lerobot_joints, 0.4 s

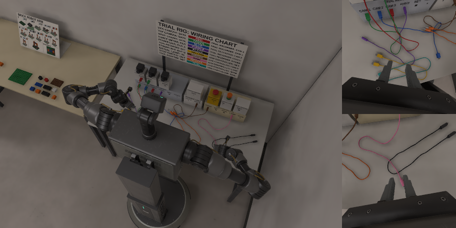R joints 4 62 -45 124 -31 -51 87, 367 -337 118, 45 10 -89, 20 -98 -1, 24. L joints 36 67 -56 131 -66 -35 111, 390 343 209, 34 -16 -93, -42 -91 0, 36. Torso joints 927. Base. Camera -391 -315 1874, 43 20 -88, 40 -92 -1
{"right_j1.pos": 4.2, "right_j2.pos": 61.8, "right_j3.pos": -45.4, "right_j4.pos": 123.7, "right_j5.pos": -31.1, "right_j6.pos": -51.0, "right_j7.pos": 86.5, "right_grip.pos": 22, "left_j1.pos": 35.7, "left_j2.pos": 67.4, "left_j3.pos": -56.1, "left_j4.pos": 131.2, "left_j5.pos": -66.0, "left_j6.pos": -35.4, "left_j7.pos": 110.8, "left_grip.pos": 33, "t1.pos": 926.9, "forward.pos": 0.0, "left.pos": 0.0, "turn_left.pos": 0.0}

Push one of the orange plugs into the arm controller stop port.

{"right_j1.pos": 4.2, "right_j2.pos": 61.8, "right_j3.pos": -45.4, "right_j4.pos": 123.7, "right_j5.pos": -31.0, "right_j6.pos": -51.0, "right_j7.pos": 86.4, "right_grip.pos": 22, "left_j1.pos": 35.8, "left_j2.pos": 67.4, "left_j3.pos": -56.2, "left_j4.pos": 131.3, "left_j5.pos": -66.1, "left_j6.pos": -35.5, "left_j7.pos": 110.9, "left_grip.pos": 33, "t1.pos": 926.9, "forward.pos": 0.0, "left.pos": 0.0, "turn_left.pos": 14.5}
